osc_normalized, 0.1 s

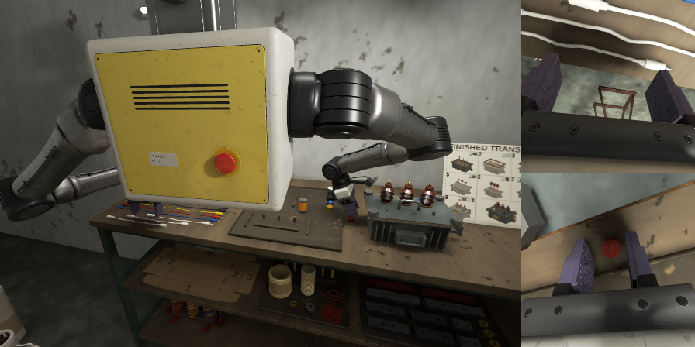R 463 -337 54, -10 -43 -90, -98 20 1, 36. L 311 440 60, 0 0 -100, 0 -100 0, 94. Base. Camera -451 -207 573, 90 22 -38, 22 -97 -4

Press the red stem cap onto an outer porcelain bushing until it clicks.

[0.002, 0.003, -0.058, 0.000, 0.000, 0.000, 0.23, 0.000, 0.000, 0.000, 0.000, 0.000, 0.000, -1.00, 0.000, 0.000, 0.000]
